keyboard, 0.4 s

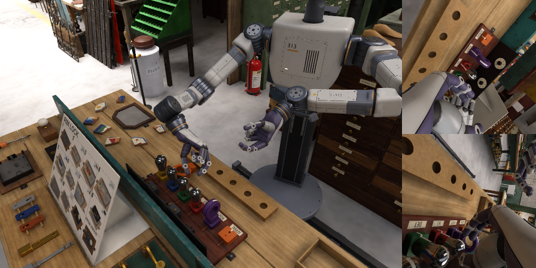R -62 665 658, -13 68 -73, 99 16 -2, 23, tips 15 29 123, 23 67 125, 7 67 124, -10 40 66, -21 39 59. L 108 554 687, -87 -24 -42, 16 -96 22, 45, tips 15 -17 124, 24 -76 125, 7 -77 126, -10 -40 66, -21 -39 59. Base. Camera 794, -3 61 79, 100 6 0

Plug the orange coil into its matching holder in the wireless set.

R> a9 f15 w82 k3 e11 l1 x4 thumb 0 1 0 index 1 0 1 middle -1 -1 1 ring 0 -1 0 little -1 0 1
